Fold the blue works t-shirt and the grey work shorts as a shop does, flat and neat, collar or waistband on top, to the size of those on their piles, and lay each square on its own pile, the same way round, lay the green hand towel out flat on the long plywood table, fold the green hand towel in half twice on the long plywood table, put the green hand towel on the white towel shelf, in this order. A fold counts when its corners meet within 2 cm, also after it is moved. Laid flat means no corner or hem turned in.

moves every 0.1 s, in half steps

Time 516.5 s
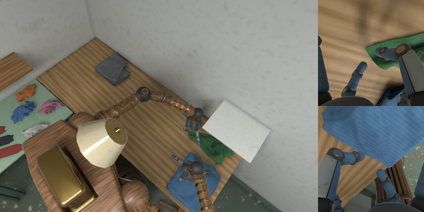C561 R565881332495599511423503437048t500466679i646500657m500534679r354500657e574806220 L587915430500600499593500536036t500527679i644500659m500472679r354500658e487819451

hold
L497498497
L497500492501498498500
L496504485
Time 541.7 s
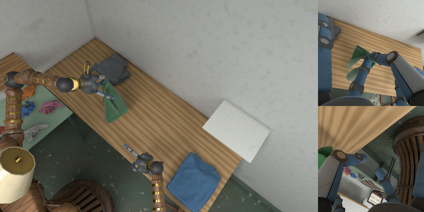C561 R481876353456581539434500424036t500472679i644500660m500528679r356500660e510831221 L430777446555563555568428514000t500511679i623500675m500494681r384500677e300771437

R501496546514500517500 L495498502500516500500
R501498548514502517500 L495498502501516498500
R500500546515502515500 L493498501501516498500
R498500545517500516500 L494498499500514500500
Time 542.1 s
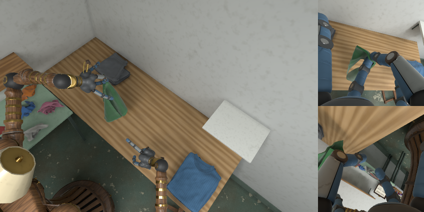C561 R482875364446570547434500425036t500472679i644500660m500528679r357500660e509841228 L429777446561563548569428506000t500511679i623500675m500494681r384500677e296776438

R498500545517500516500 L496498500500512500500
R499502543517502516500 L498498499501514498500m500546460
R497504542515502515500 L496498500501514498500
R495504541514500517500 L496498500500514500500
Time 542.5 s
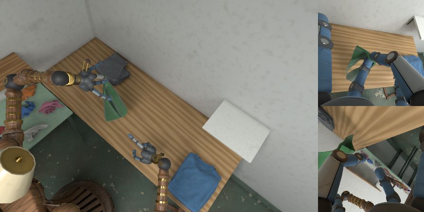C561 R481876374437556554434500425036t500472679i644500660m500528679r357500660e507852234 L429776446566563541569428499000t500511679i623500675m500494681r384500677e294780439

R495504541516500518500 L496498500500514500500
R495506541517502516500 L496500500500512500500
R493506541515502515500 L496498500500512500500
R493506541515500515500 L496498498500514500500
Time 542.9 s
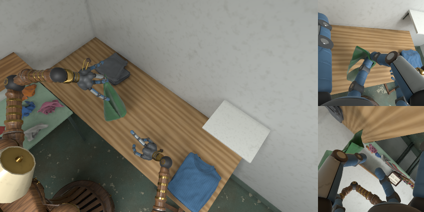C561 R480876384431541560434500424036t500472679i644500660m500528679r357500660e503863241 L429776446569563535569428492000t500511679i623500675m500494681r384500677e292784440

R493506541516500518500 L497498501498514499500
R491508540516502518500 L497498501498512499500
R491508540515502515500 L497498501500512500500
R491508540515502515500 L496498498501514498500
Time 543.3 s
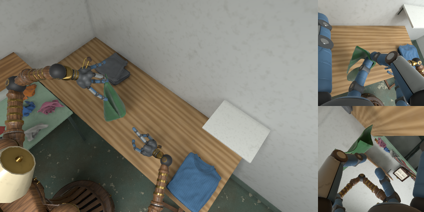C561 R478878394427524564434500425036t500472679i644500660m500528679r357500660e498873249 L429777446573563527568428485000t500511679i623500675m500494681r384500677e292788441

R491508540514502517500 L496498498501514498500
R491508540516500518500 L497498501500514500500
R492508538515500515500 L498498499500512500500
R493508532512502512500 L498500499500510500500
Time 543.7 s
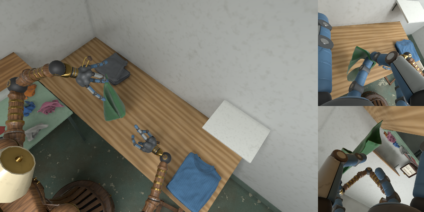C561 R476880403425507565435500424036t500472679i644500660m500528679r357500660e492881259 L429777446575563520566428479000t500511679i623500675m500494681r384500677e292792441

R494504524510502511500 L498498499500508500500
R496502514508502508500 L497498497500506500500
R497502507505500504500
R499498502 L499498497500502500500
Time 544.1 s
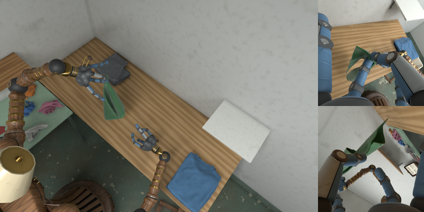C561 R476880406425500566434500425036t500472679i644500660m500528679r357500660e489885263 L429777446576563517565428476000t500511679i623500675m500494681r384500677e292794442

hold
hold
hold
hold
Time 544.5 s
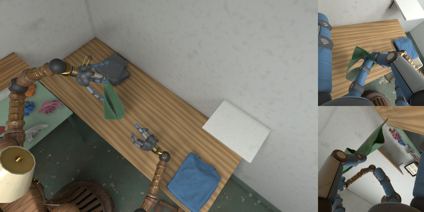C561 R476880406425500566434500425036t500472679i644500660m500528679r357500660e489885263 L429777447576563516565428476000t500511679i623500675m500494681r384500677e292794442

hold
L498496495
R500498496
L500498496
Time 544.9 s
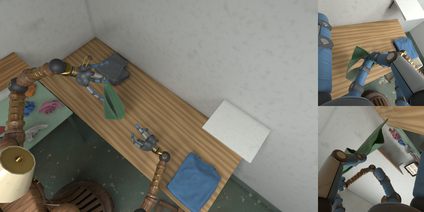C561 R476880406425500566434500425036t500472679i644500660m500528679r357500660e489885263 L429777446576563516565428476000t500511679i623500675m500494681r384500677e292793442

hold
hold
hold
hold
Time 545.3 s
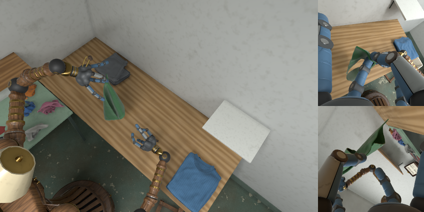C561 R476880406425500566434500425036t500472679i644500660m500528679r357500660e489885263 L429777446576563516565428476000t500511679i623500675m500494681r384500677e292794442

hold
hold
hold
hold
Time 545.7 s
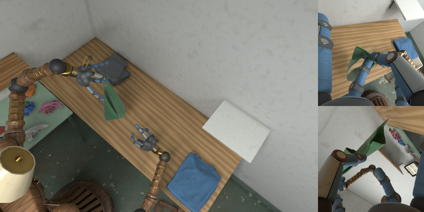C561 R476880406425500566434500425036t500472679i644500660m500528679r357500660e489885263 L429777446576563516565428476000t500511679i623500675m500494681r384500677e292794442

hold
hold
hold
hold
hold
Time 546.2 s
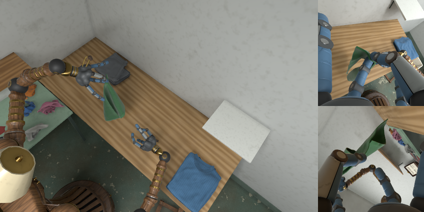C561 R476880406425500566434500425036t500472679i644500660m500528679r357500660e489885263 L429777446576563516565428476000t500511679i623500675m500494681r384500677e292794442

R498498499499500502500 L497496497
R496496500500500504500 L497494497
R490494502499500508500 L499490497
R487492505497500512500 L499486497
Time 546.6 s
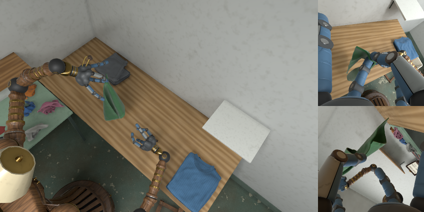C561 R475879406425498566434497425036t500472679i644500660m500528679r357500660e488886263 L429776446576563516565428476000t500511679i623500675m500494681r384500677e292793442

R482488507496500518500 L499482497
R479486508496500520500 L499480497
R477486507495498522500 L500478496
R477486507497498523500 L498478495
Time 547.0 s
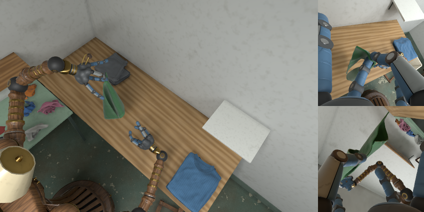C561 R471877408425490565436484424036t500472679i644500660m500528679r357500660e486888265 L429772446576563516565428476000t500511679i623500675m500494681r384500677e293790441

R479488508497500523500 L499480497
R479486508495500522500 L499480497
R477486507495498522500 L499478497
R476486509497500523500 L497478497
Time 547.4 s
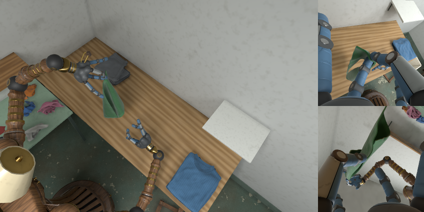C561 R466874411427480565441471425036t500472679i644500660m500528679r357500660e482892266 L429768446576563516565428476000t500511679i623500675m500494681r384500677e294787441

R476486509497500523500 L497480497
R477486507495498522500 L499480497
R477488507495500522500 L499478497
R479486508497500521500 L499478497
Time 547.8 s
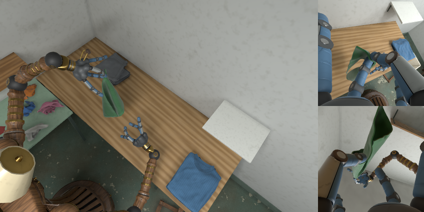C561 R461871413431470566447458426036t500472679i644500660m500528679r357500660e477896267 L429764446576563516565428476000t500511679i623500675m500494681r384500677e295784440

R479486508497500521500 L500478496
R477486507495500522500 L500480496
R477486507495498522500 L500480496
R477486507497498523500 L500478496
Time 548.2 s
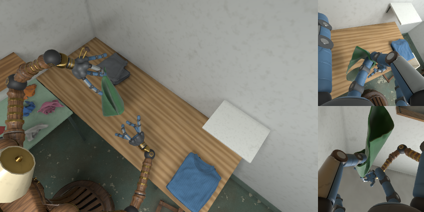C561 R456867416436462567456447427036t500472679i644500660m500528679r357500660e473900268 L429759446576563516565428476000t500511679i623500675m500494681r384500677e296781440

R477486507495500522500 L499478497e515494500
R477486507495500522500 L499480497
R480486506497500523500 L500480496
R477488507497500523500 L500478496
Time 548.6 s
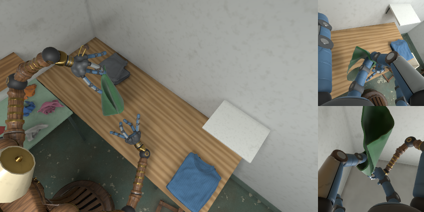C561 R452864418443454568466438430036t500472679i644500660m500528679r357500660e467904268 L429755446576563516565428476000t500511679i623500675m500494681r384500677e298779439

R477484507495500522500 L499478497
R477486507495498522500 L499478497
R477486507497498523500 L500480496
R477486507497500521500 L500480496
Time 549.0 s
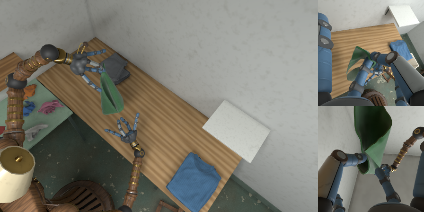C561 R447861420451448570478430432036t500472679i644500660m500528679r357500660e461907269 L429751446576563516565428476000t500511679i623500675m500494681r384500677e299776438

R482488505496500518500 L500482496
R486490503496500514500 L500486496
R489492500498500510500 L500490496
R494496499 L500492496
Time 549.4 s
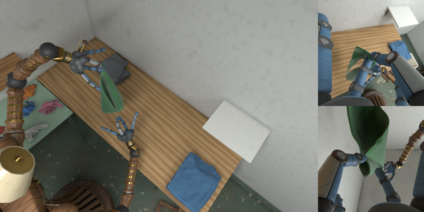C561 R444859422457445571486426434036t500472679i644500660m500528679r357500660e457910269 L429748446576563516565428476000t500511679i623500675m500494681r384500677e300774438

hold
hold
hold
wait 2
R501498494 L501498494
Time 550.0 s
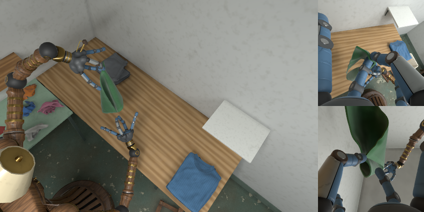C561 R443859422457444571486426434036t500472679i644500660m500528679r357500660e456910270 L429748446576563516565428476000t500511679i623500675m500494681r384500677e300774438

R501498494499500502500
hold
hold
hold
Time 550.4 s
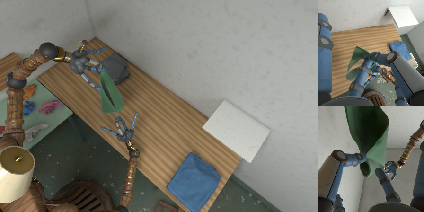C561 R444859422457444571487426434036t500472679i644500660m500528679r357500660e456910269 L429748446576563516565428476000t500511679i623500675m500494681r384500677e300774438

hold
R501498498
hold
hold
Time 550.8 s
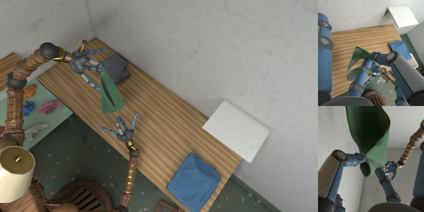C561 R444859422457444571487426434036t500472679i644500660m500528679r357500660e456910269 L429748446576563516565428476000t500511679i623500675m500494681r384500677e300774438

hold
hold
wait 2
R498498499
R496498500
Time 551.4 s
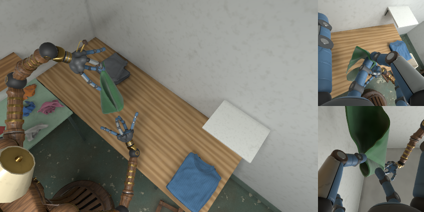C561 R444859422457444571487426434036t500472679i644500660m500528679r357500660e456910269 L429748446576563516565428476000t500511679i623500675m500494681r384500677e300774438

R492498503
R490496509
R487496514
R484496517
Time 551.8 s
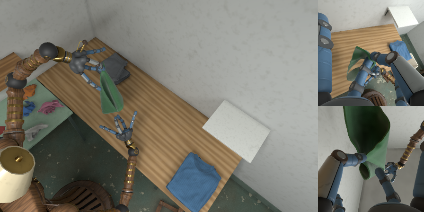C561 R441859425457444571487426434036t500472679i644500660m500528679r357500660e456910272 L429748446576563516565428476000t500511679i623500675m500494681r384500677e300774438

R484496517
R482494516
R485488515
R485484513
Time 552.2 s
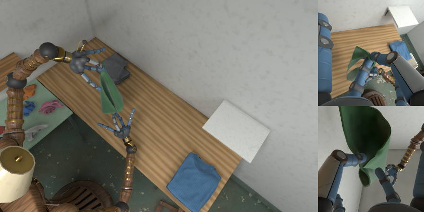C561 R437858429457444571487426434036t500472679i644500660m500528679r357500660e456909276 L429748446576563516565428476000t500511679i623500675m500494681r384500677e300774438

R487480510
R490478507
R494476504
R497474501
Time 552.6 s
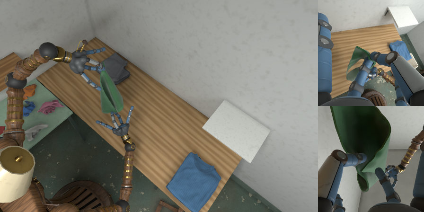C561 R435853432457444571487426434036t500472679i644500660m500528679r357500660e457908278 L429748446576563516565428476000t500511679i623500675m500494681r384500677e300774438

R498476499
R499480497
R500484496
R502490496
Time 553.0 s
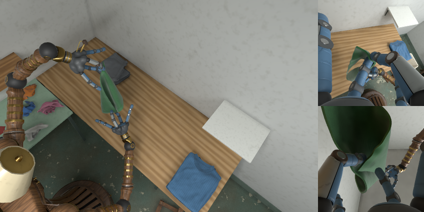C561 R435849432457444571487426434036t500472679i644500660m500528679r357500660e459907279 L429748446576563516565428476000t500511679i623500675m500494681r384500677e300774438

hold
hold
R500498496
hold
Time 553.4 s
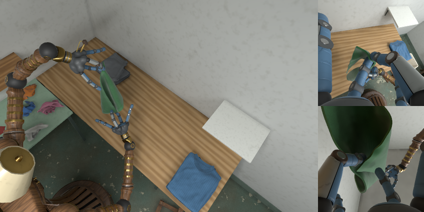C561 R435849432457444571487426434036t500472679i644500660m500528679r357500660e459907279 L429748446576563516565428476000t500511679i623500675m500494681r384500677e300774438

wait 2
R501500498t500503500i502500498m500497500r497500497
R500502500t500505500m500495500
R500502500t500505500m500494500
R500500500t500506500m500494500r497500497
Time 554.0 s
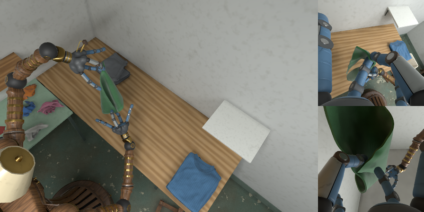C561 R435849432457444571487426434027t500477679i643500661m500524679r357500660e459907279 L429748446576563516565428476000t500511679i623500675m500494681r384500677e300774438

R500500500t500505500m500494500
R500502500t500506500m500494500
Rt500506500m500494500
R501502498t500506499m500494499
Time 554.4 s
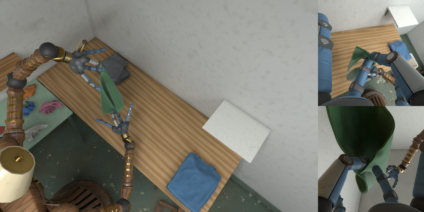C561 R435850433457444571487426434013t500484679i643500661m500517680r358500661e459907280 L429748446576563516565428476000t500511679i623500675m500494681r384500677e300774438

R500502500t500506499m500493499
R500502500t500505500m500494500
R502502501t500504501m500495500
R502502501t500505500m500493500
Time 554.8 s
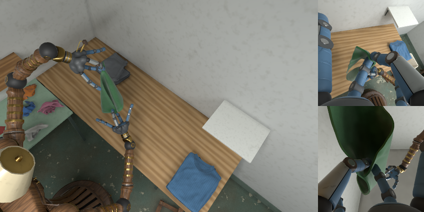C561 R435851434457444571487426434002t500490680i643500661m500511680r358500661e458907281 L429748446576563516565428476000t500511679i623500675m500494681r384500677e300774438

R503502499t500507499m500491500
R501500498t500509500m500490499
Rt500516491i502500498m500477488r498500498
Rt500529480i498500501m500457473r501500501
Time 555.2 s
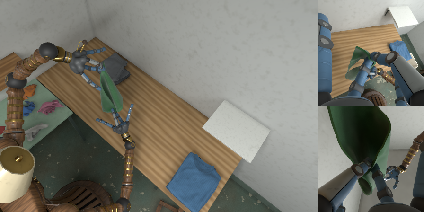C561 R435851434457444571487426434000t500491683i642500661m500510684r358500661e458906281 L429748446576563516565428476000t500511679i623500675m500494681r384500677e300774438

R502498496t500537471i495500504m500444457r505500504
Ri493500505r507500505
Ri495500504r508500506
Ri497500502r508500506
